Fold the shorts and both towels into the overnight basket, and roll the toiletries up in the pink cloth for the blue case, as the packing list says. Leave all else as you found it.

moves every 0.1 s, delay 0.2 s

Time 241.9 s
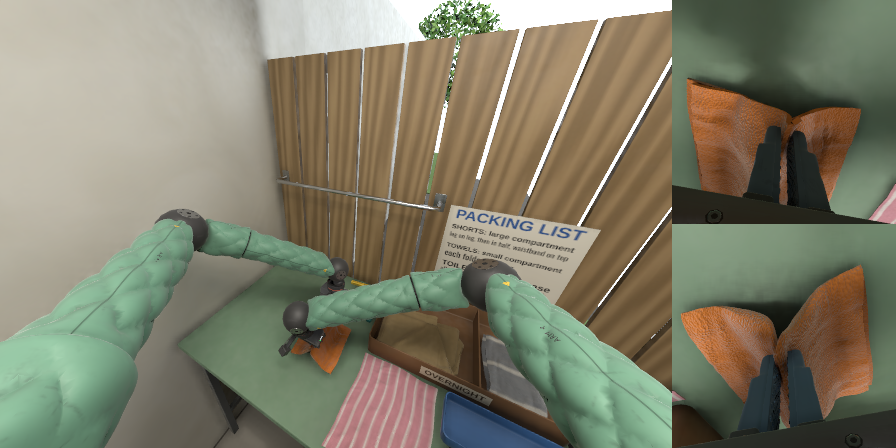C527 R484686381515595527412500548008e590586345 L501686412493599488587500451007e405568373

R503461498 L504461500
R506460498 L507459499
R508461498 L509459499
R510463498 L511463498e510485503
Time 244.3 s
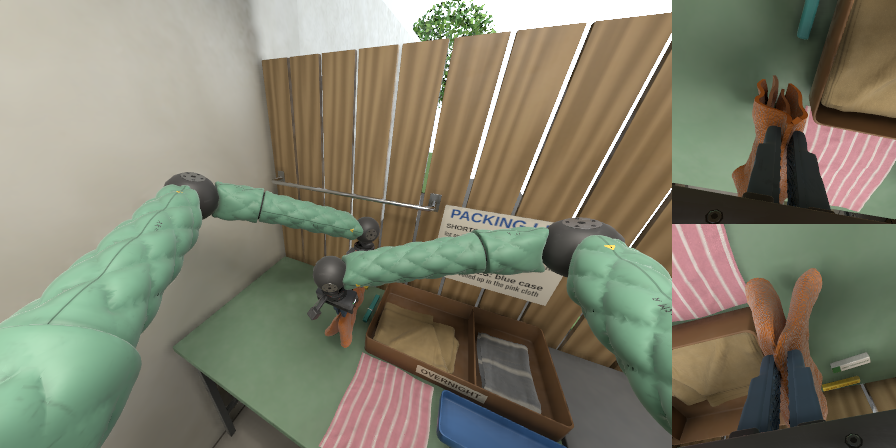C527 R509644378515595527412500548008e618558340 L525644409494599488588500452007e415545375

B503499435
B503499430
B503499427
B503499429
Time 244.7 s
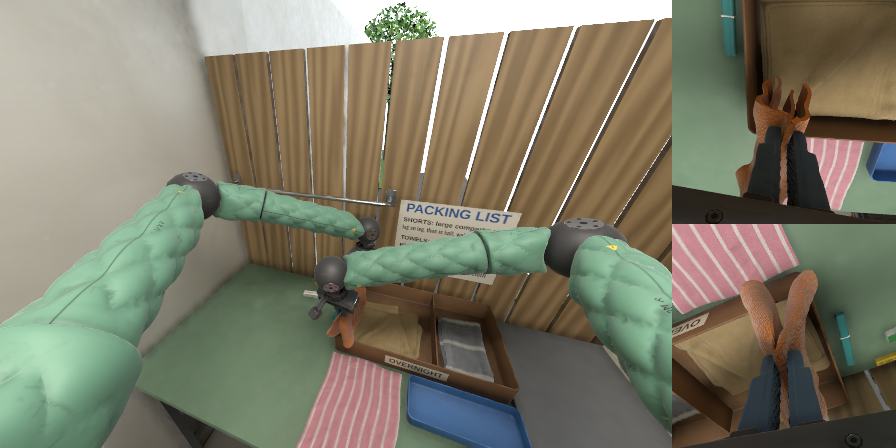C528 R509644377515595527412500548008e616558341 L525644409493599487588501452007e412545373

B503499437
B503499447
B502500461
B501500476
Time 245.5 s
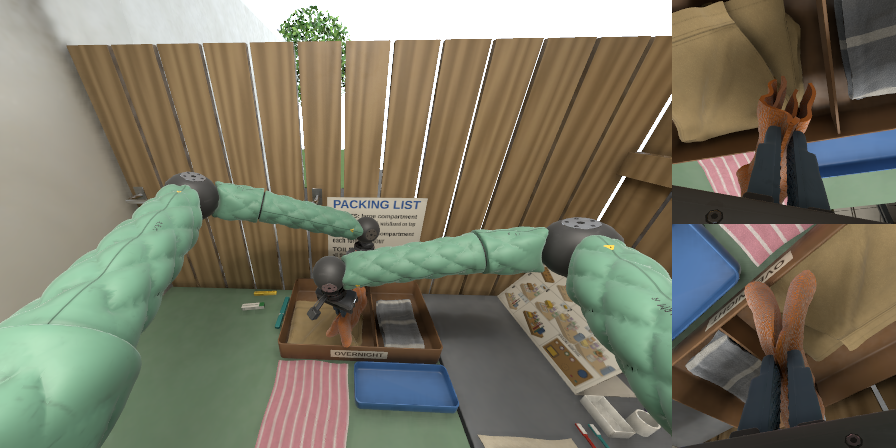C528 R507644377515595527412500548008e618558339 L524644409492599488588501452007e415545376

hold
hold
R502498498500500500500 L501498498
R500498498
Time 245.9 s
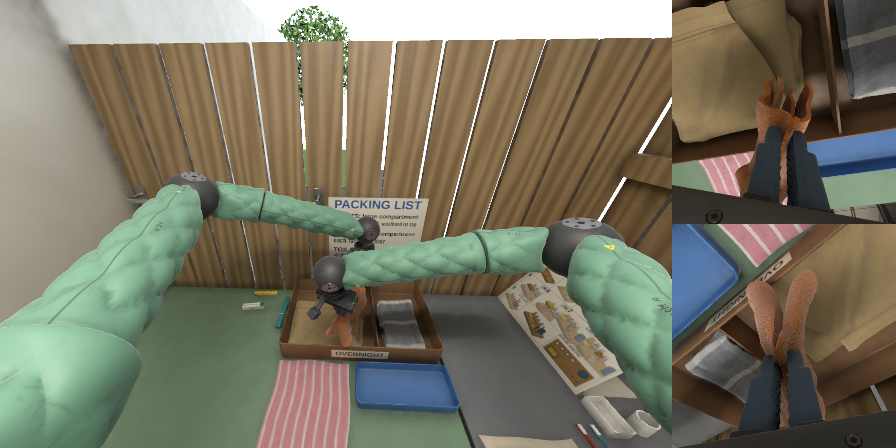C528 R508644378515595527412500548008e619558339 L525644409493599488588500452007e416545376

hold
L500499499
hold
hold
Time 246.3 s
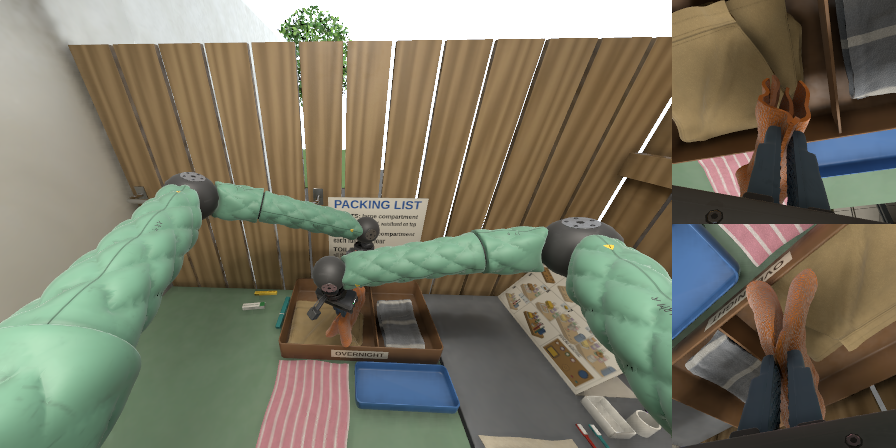C528 R508644377515595527412501547008e618558339 L524644409493599488588500452007e416545376

hold
hold
hold
hold
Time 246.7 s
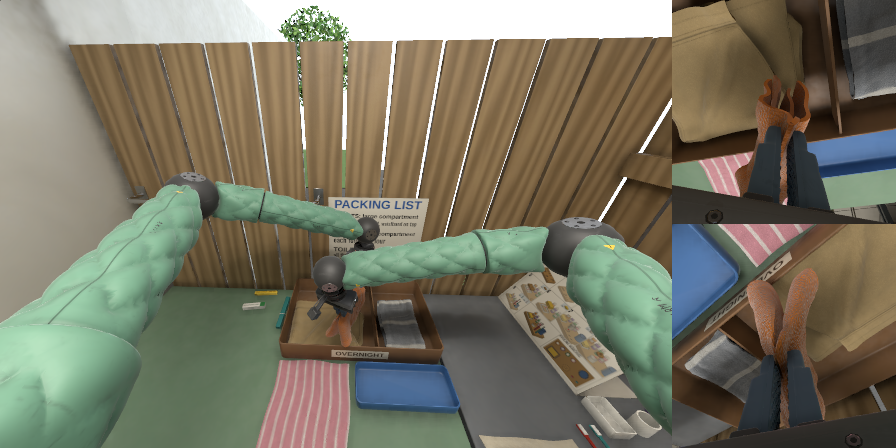C528 R508644377515595527412500547008e619558339 L525644409493599488588500452007e416545376

hold
hold
hold
hold
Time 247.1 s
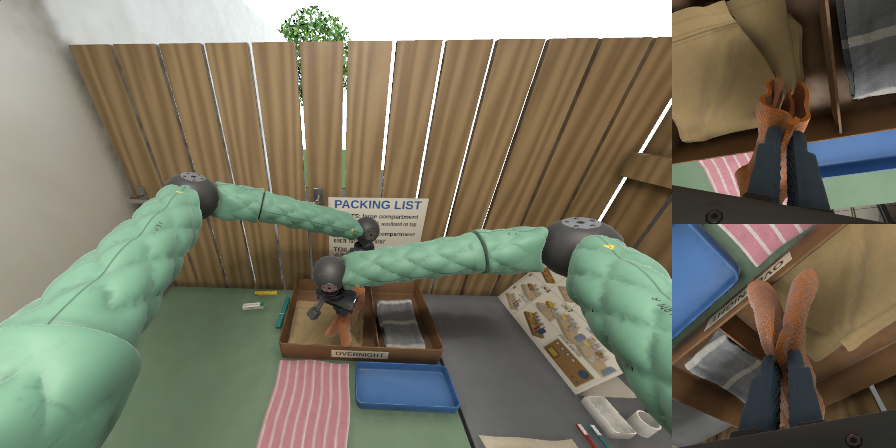C528 R508644377515595527412501547008e619558339 L524644409493599488588500452007e416545376

hold
hold
hold
hold
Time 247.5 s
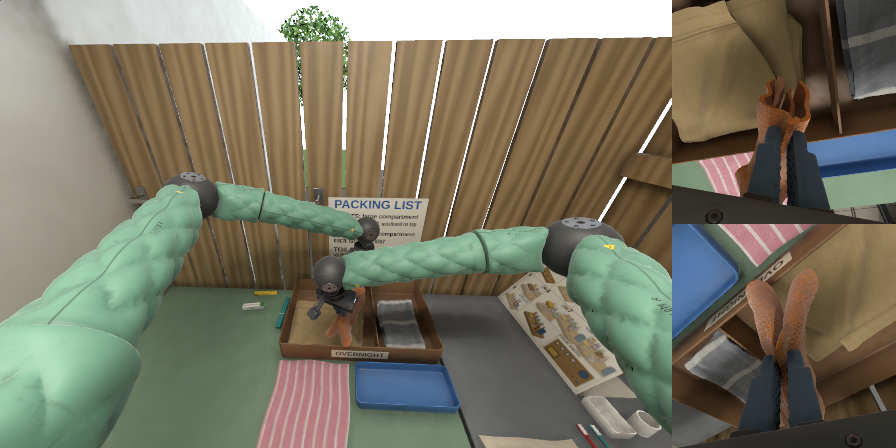C528 R508644377515595527412500547008e619558339 L525644409493599488588500452007e416545376

hold
hold
R504499502500498500500 L501498503500497500500
R508499505500495500500 L502498508500495500500
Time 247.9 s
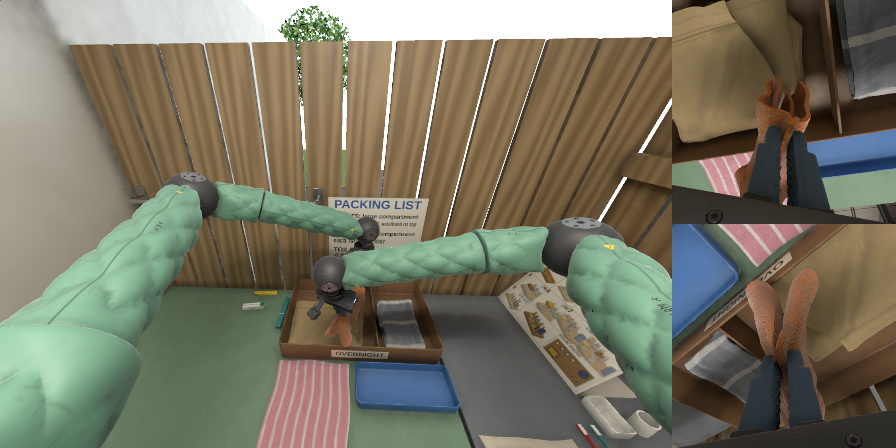C528 R508644377515595527412500547008e619558339 L525644409493599488588500452007e416545376

R510499507500494501500 L502499510500494500500
R510500508500493501500 L502500511500493500500
R511500509500492500500 L502500512501492500500
R511500509501492500500 L502501512501492500500
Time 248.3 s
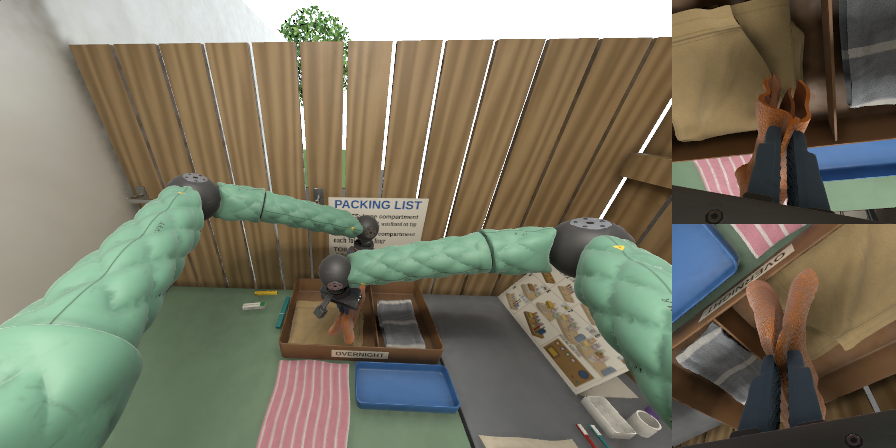C528 R511644380513595528409500541008e621557337 L525644412494599487591500459007e417546376

R511501510501491500500 L501501512500492500500
R512502511500491500500 L501501514500491500500
R513503513500491500500 L502502515501491500500
R513505514500490501500 L502505517501490500500
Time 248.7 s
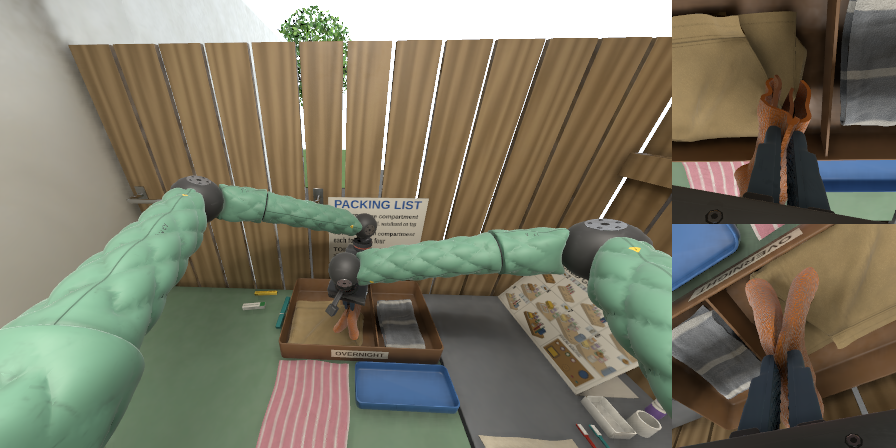C528 R515645385509595530404500529008e626557335 L525645418495599486596500470007e418548377

R514508516500490501500 L502508518500490500500e517513504
R515510517500490500500 L502510519500490500500e518515504
R513512514501490500500 L502512516501490500500e517517504
R511514509501490500500 L501515511501490500500e514518503
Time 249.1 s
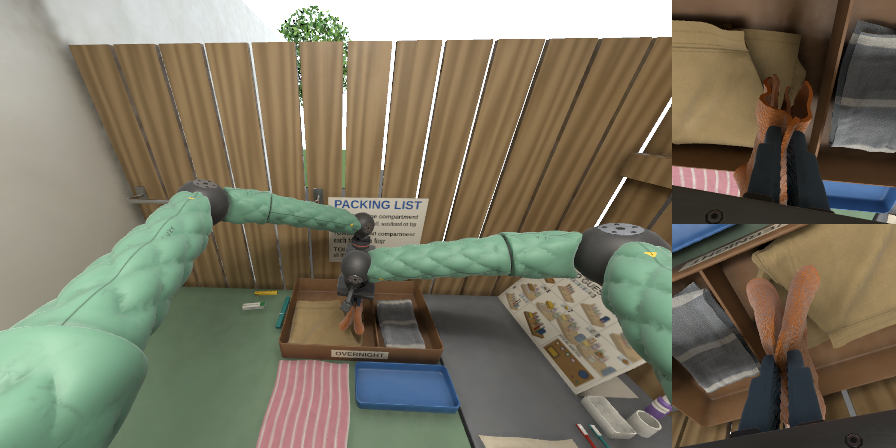C528 R521649392505595530401500516008e630558333 L526649426497599486599500484006e420550377

R510519504500493500500 L503518505501493500500e516518503
R509522500 L505522500e518520503
R509523498 L509523498e522521504
R510520498501500501500 L512520498
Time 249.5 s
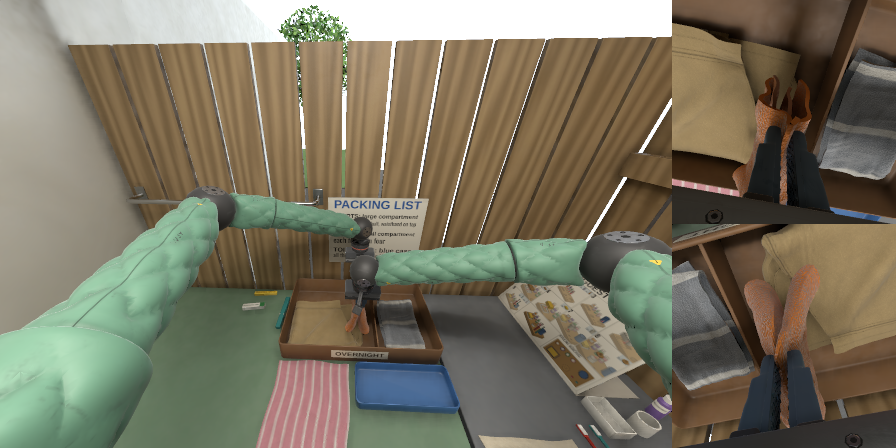C528 R525656396501595531400500505008e633560331 L527656431499599486600500496006e423554378

R515517498501500503500 L516516498500500502500
R520512498500499504500 L520511498500500504500
R525509497500499504500 L526508497501500504500
R528507496500500504500 L528507497501500504500
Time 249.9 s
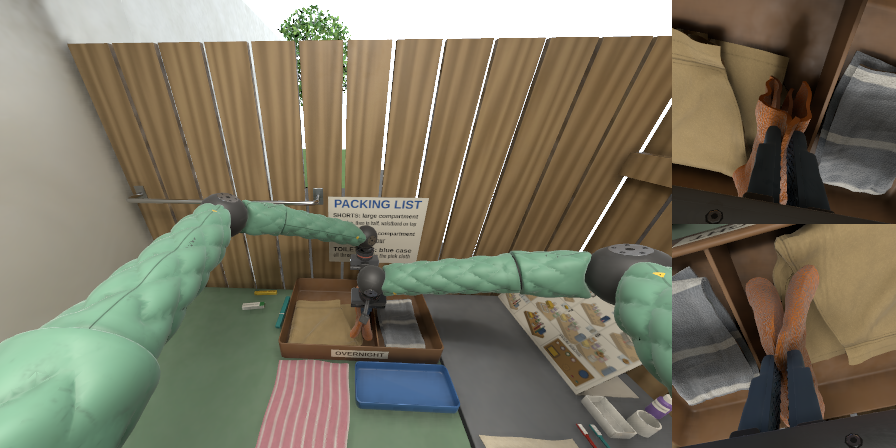C528 R531665396499595531400497505008e637566328 L532665430497599486600502495006e430559379

R528507497500500504500 L528507497501500504500
R527508498500500504500 L527508497500499504500
R524510497500500503500e515506487 L524510498500499503500
R523511498501500502500e513507488 L523511498501500502500
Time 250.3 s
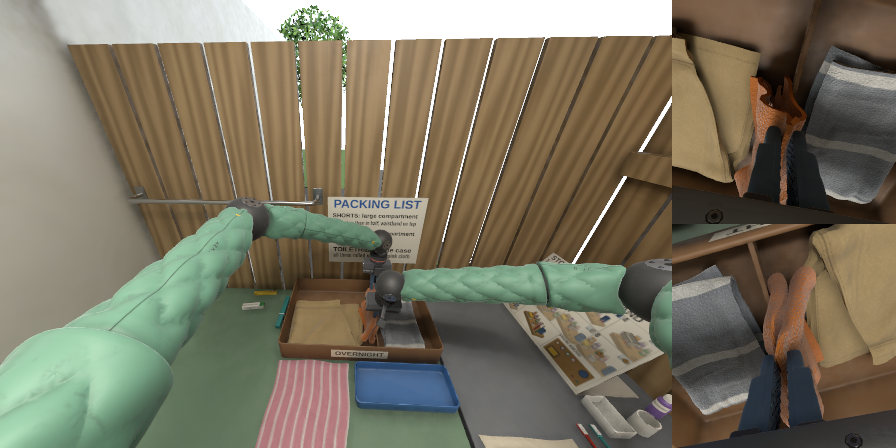C528 R542669395493595531400492504008e646569321 L543669430491599487600508495006e443562380

R521511498501500502500 L521511498501500502500
R521512497500500502500 L521512498500500502500
R521511498500500502500 L520511498500500502500
R520512498500500502500 L520511498501500502500
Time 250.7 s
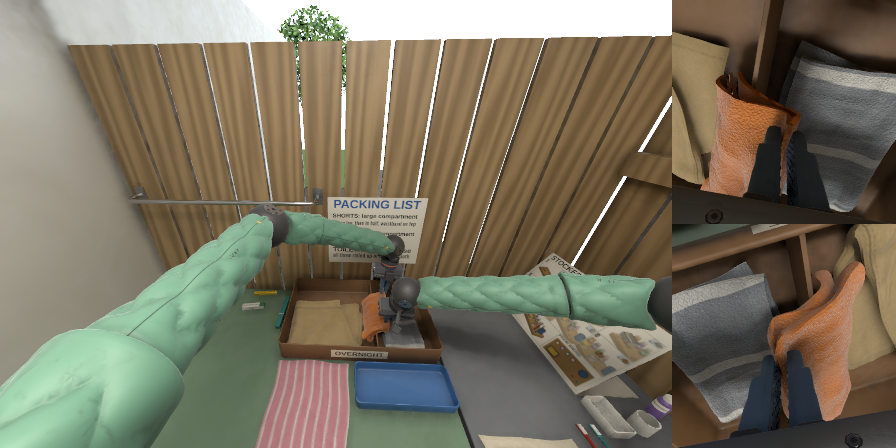C528 R552674395490594532401488504008e654572314 L553674429488598487599512496006e456567379

R519513498 L519511498
R518512498 L518512498
R518511499 L517511499
R516510498 L516511498
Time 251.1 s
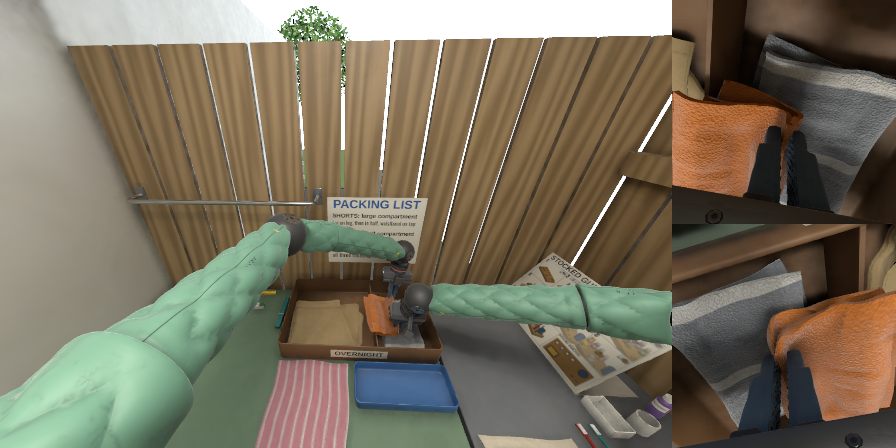C527 R560680395488594532401486504008e658575309 L562680429486598487599514496006e467572378

R515510498 L515510498
R515510498 L515509498
R515510498 L515509499
R514509498500500499500 L514509498500500499500
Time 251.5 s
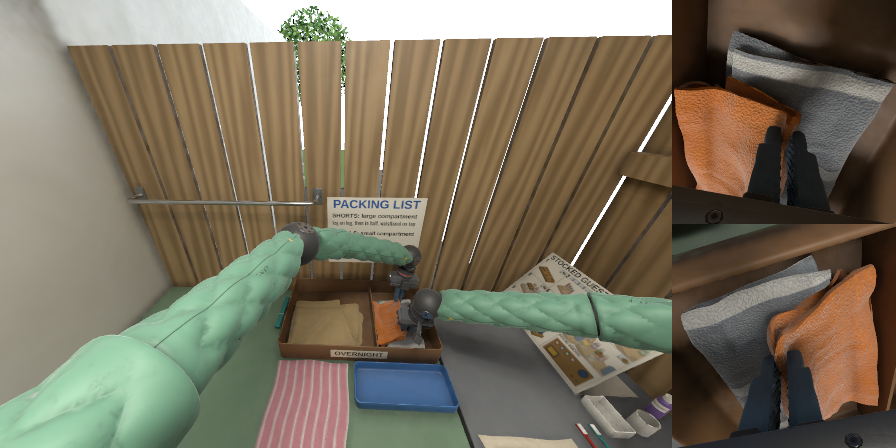C527 R568685394488594532401486505008e662577305 L569685429486598487599514496006e476578375

R513508499500500498500e498502502 L513508498
R512508499 L511507498500500498500
R510507498500500498500 L510507498
R509506498 L509506498501500499500
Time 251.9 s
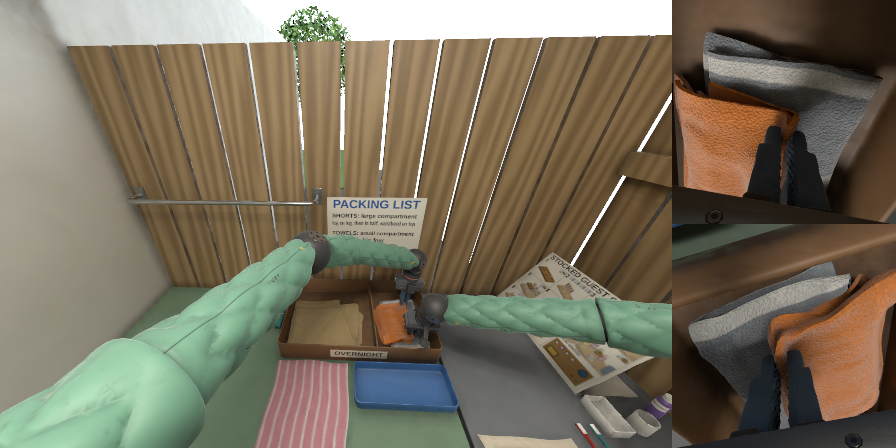C527 R574690394489594532401487505008e663578303 L576690429487598486599513496006e483583372

R506503499 L506503498501500499500
hold
R499498499500499499500
hold
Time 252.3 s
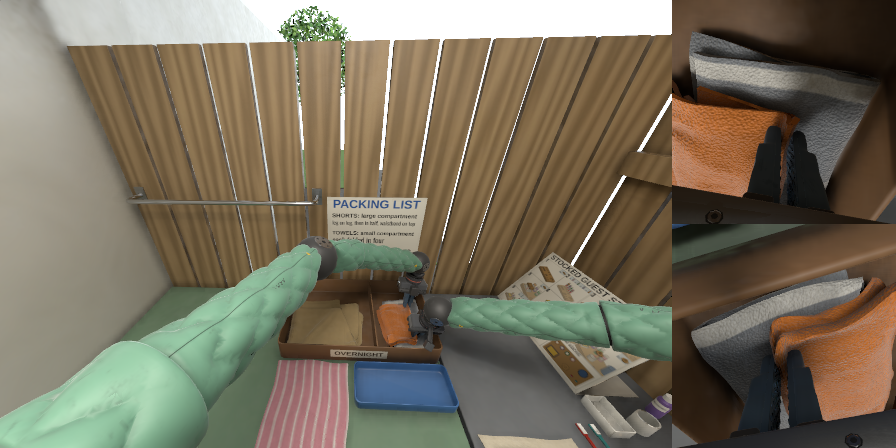C527 R578692394491594532401489505008e664578301 L579692429488598487599511496006e487586370

hold
R499499499
hold
hold
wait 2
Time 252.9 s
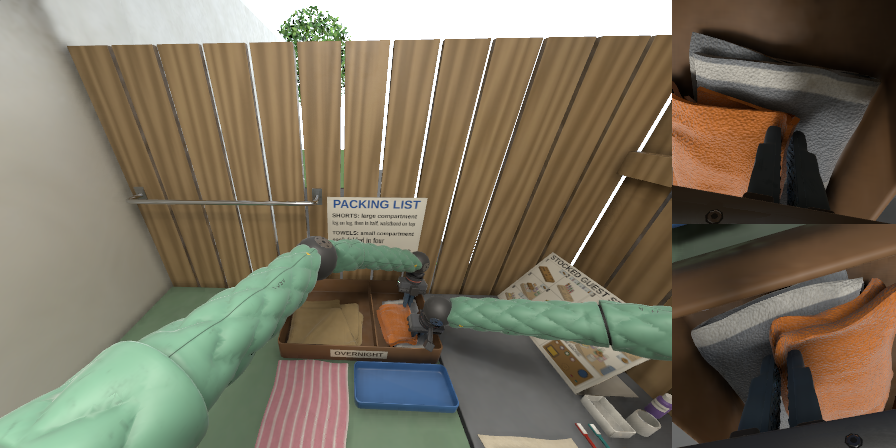C527 R578692394491594532401489504008e664578302 L579692429488598487599511496006e488586370

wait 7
R499499499500500500522 L499498499500500500523
hold
hold
hold
hold
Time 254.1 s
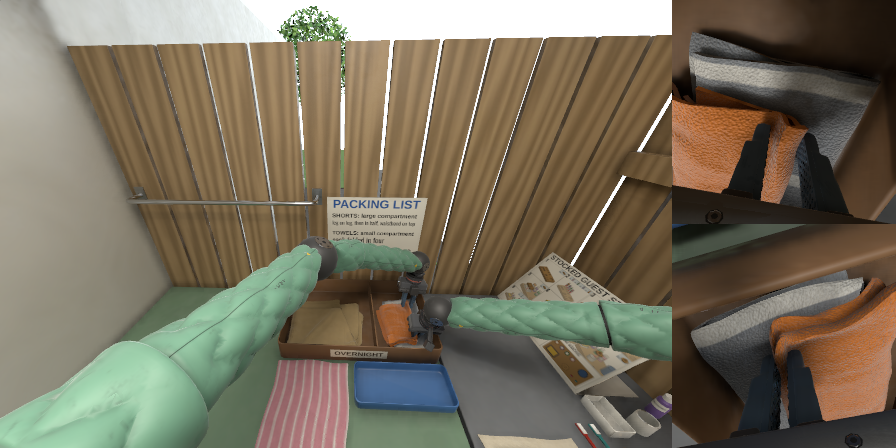C527 R578692394491594532401489504016e664578302 L579692429488598487599511496030e488586370

hold
hold
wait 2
R504497498500500496500 L504496498500500496500
R510493498499501493500 L510493498499500493500e512508493
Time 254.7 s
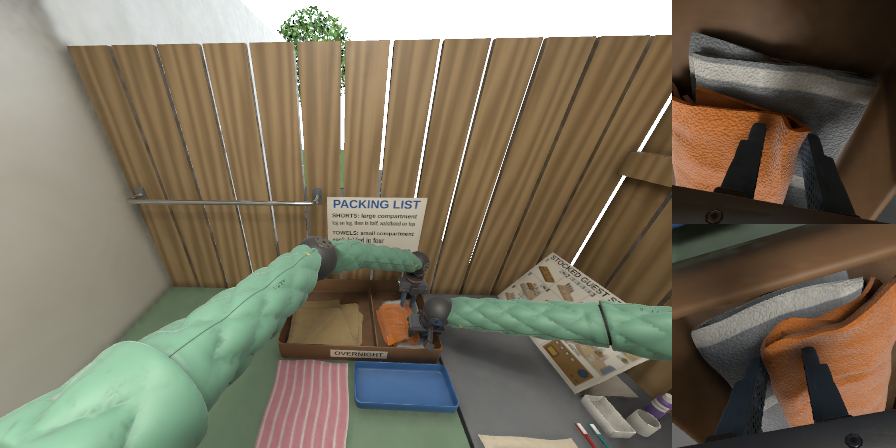C527 R578692394491594531401489504030e664578302 L579692429488598487599511496029e488586370

R509484498499501493500 L508484499499500493500
R505475498500500494503 L505474499500500494503
R500469497500500496500 L500467499500500496500
R496466497500500498506 L497465498500500498505
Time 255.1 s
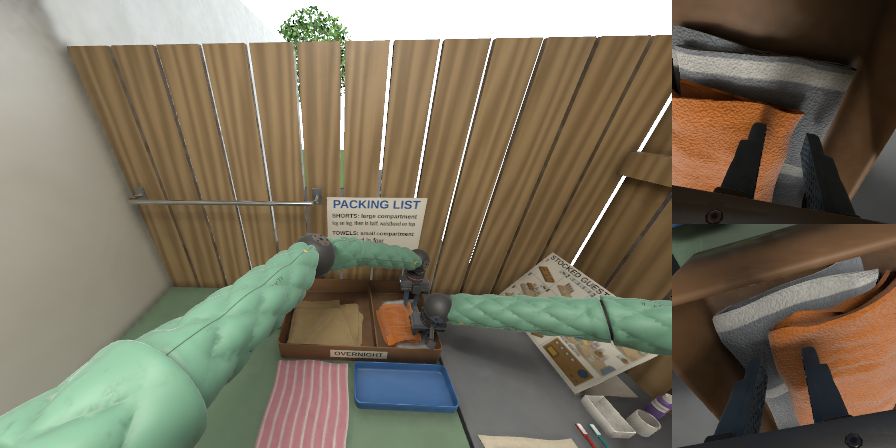C527 R581688393499595531400497505030e664575302 L583689428497599486600503496029e486584371

R492465494 L494463497500500499500
R490463492500500499504 L491463496500500499504
R488465490e500483502 L488465495
R488468488499500500500 L486469494500500500500e491487503
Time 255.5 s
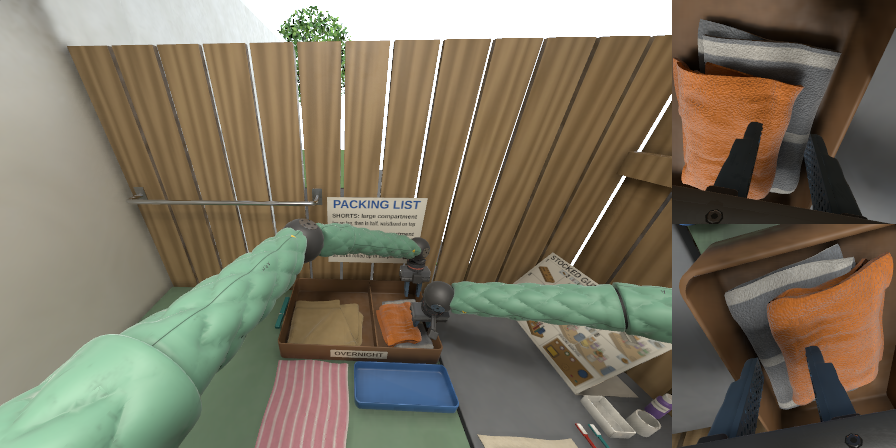C527 R580674392501595531400500505040e666568301 L582674428500599486600500495040e479575375

R489475486498500500500 L483475493501500500500
R491480485498500500504 L481479492503500500504
R492486482497500500500 L476486490503500500500
R492486481497500500500 L474485490504500500500
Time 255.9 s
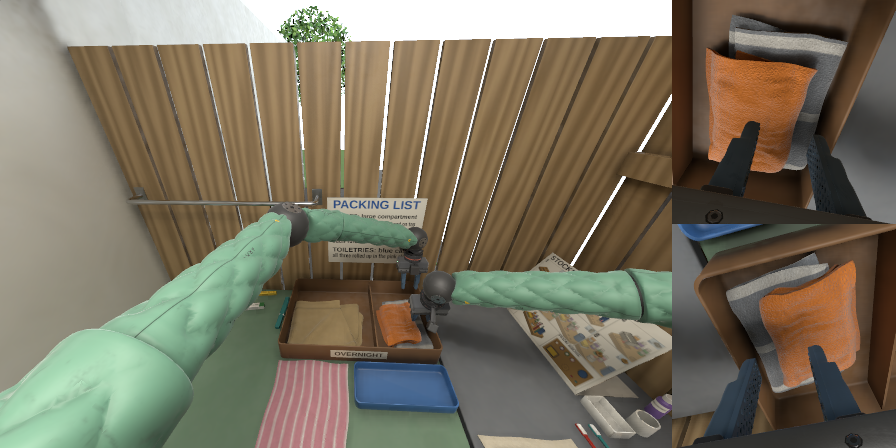C527 R576663387502595530400500505044e667560300 L576663425500599488600499496044e469565378

R492487479497500500500 L470487488504500500500
R493489479497500500504 L467489486503500500504
R493490479497500500500 L466490486503500500500
R494493479497500500500 L466492486503500500500
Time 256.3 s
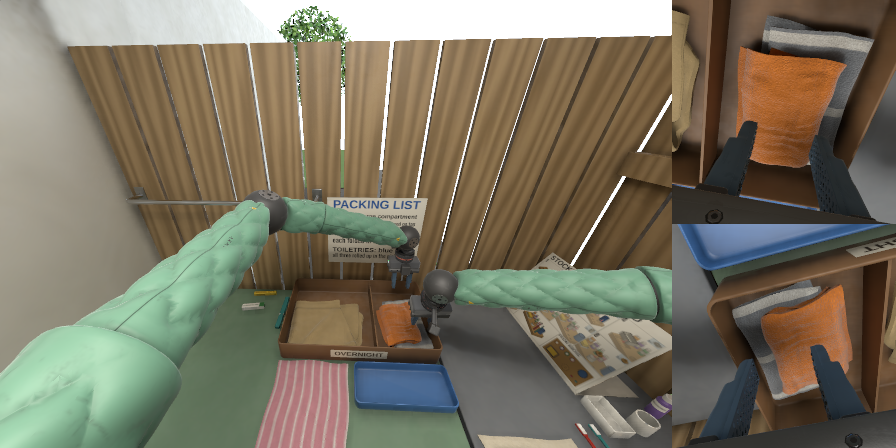C527 R573657379501597526400500505048e669557299 L565657421500600494600500495048e455557380

R496495479 L467494486502500500500e476494500
R497496480498500500500 L468496486502500500500e477493499
R497497481498500500500 L471496487502500500500
R496498484498500500503 L474498488501500500503
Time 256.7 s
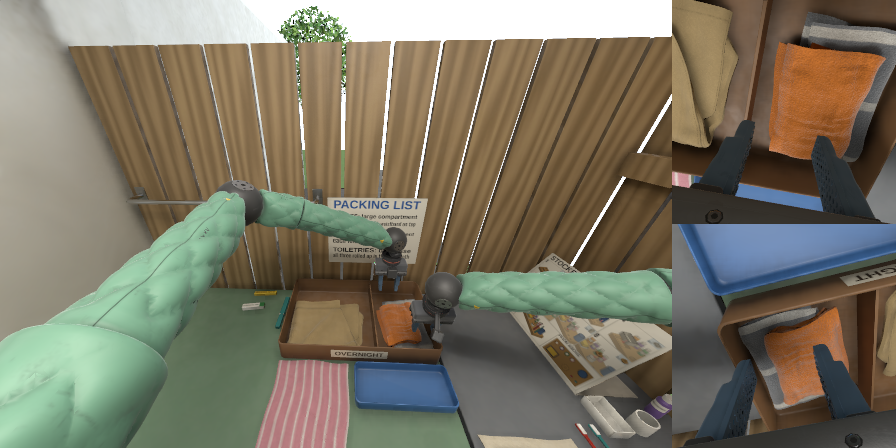C527 R572655370501597523400500505048e671556296 L551655415500600498600500495047e441551380

R497499490 L484498493501500500500
hold
hold
hold
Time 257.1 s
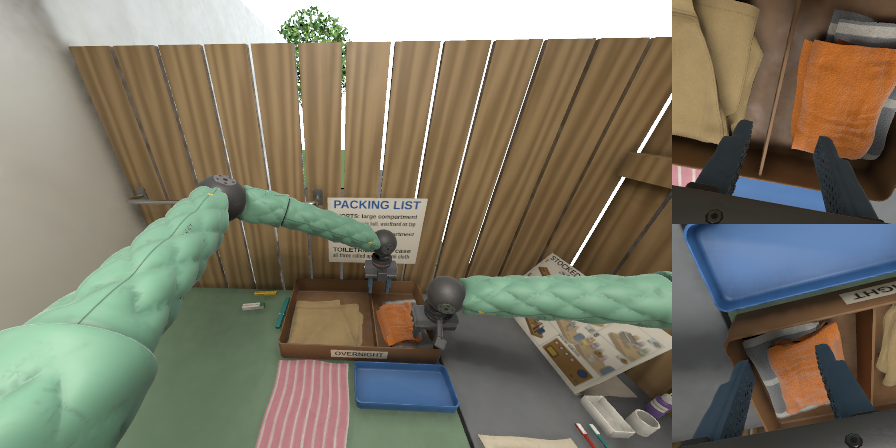C527 R571654366501598521400500505051e672556295 L543654412500600500600500495050e431548379

L499498499
hold
hold
hold
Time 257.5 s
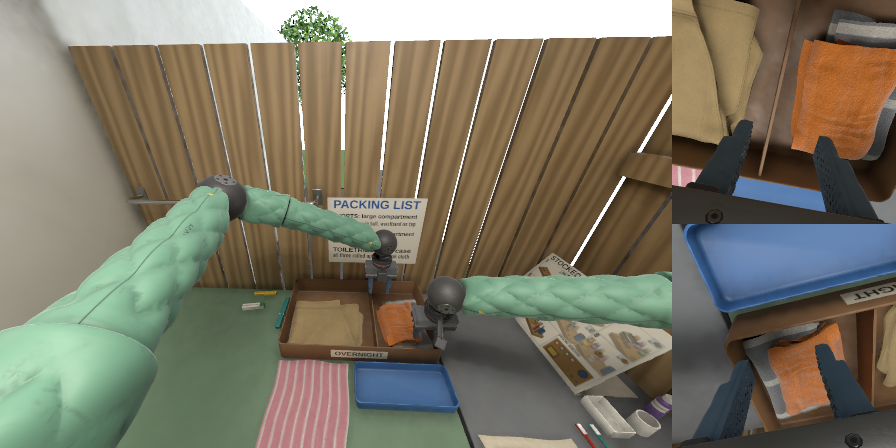C527 R571655365501598521400500505051e672556294 L543655412500600500600500495050e431548379

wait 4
L498499499
hold
hold
hold
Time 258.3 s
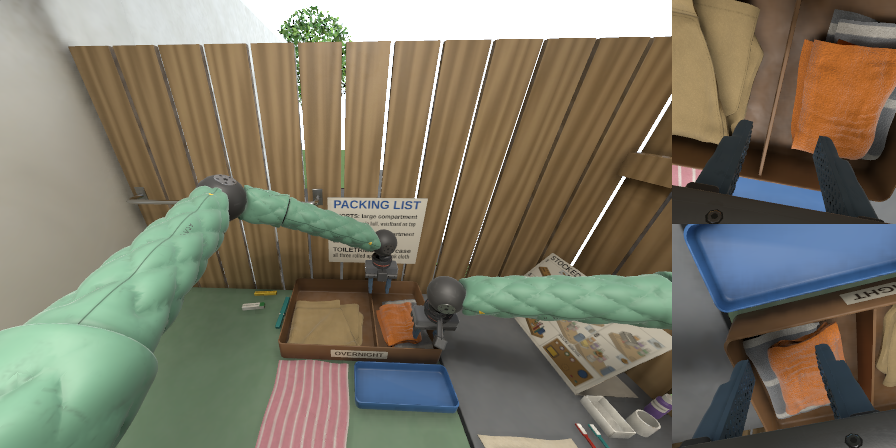C527 R571655365501598521400500505051e672556295 L543655412500600500600500495050e431548379

R499498499 B496502504
B486508517
B472515534
B461520548
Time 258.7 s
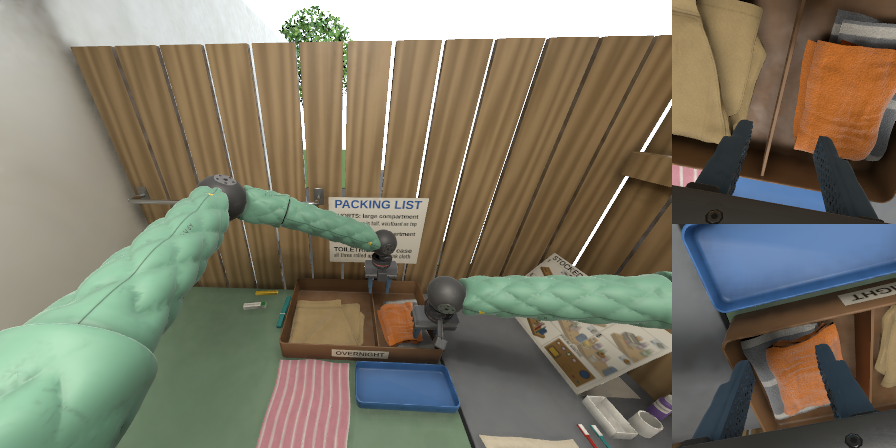C528 R570655365501598520400500505051e672556293 L542655411500600500600500495050e431548379

B455521554
B457520552
L498497496 B468515538
B483510521
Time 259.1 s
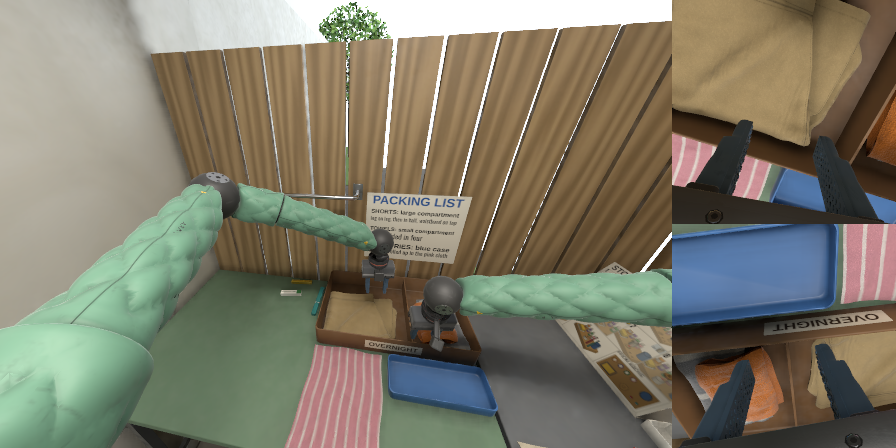C528 R567654363501598521400500505051e671555292 L539654409501600500600499496050e429546379

hold
hold
hold
hold
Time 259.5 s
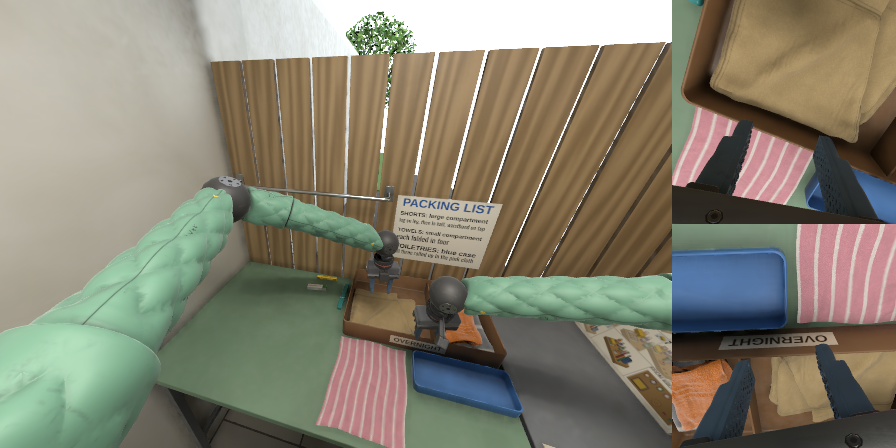C527 R574654368502598521400501505051e676556297 L547655414501600500600499495050e436549383

hold
hold
hold
hold
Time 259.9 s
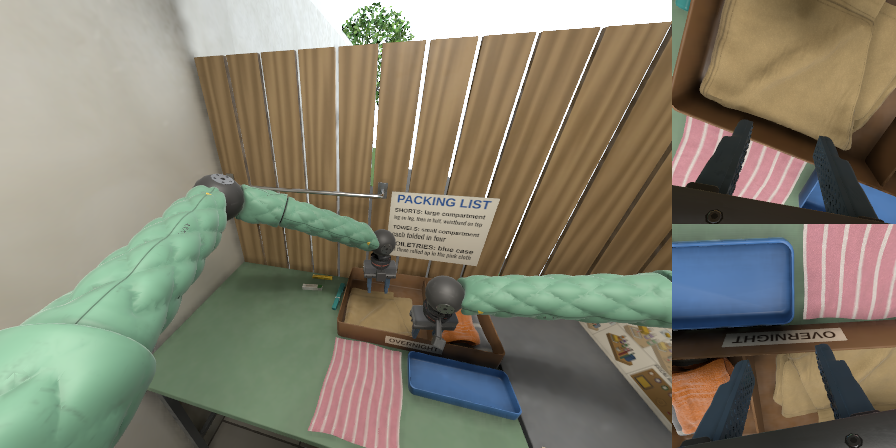C528 R568655364501598520400500505051e669555293 L540655410500600500600500496050e426547377

hold
hold
R505500497499504501500 L496500506500501499497 B500500500
R505497491499508501500 L486497509500502498500
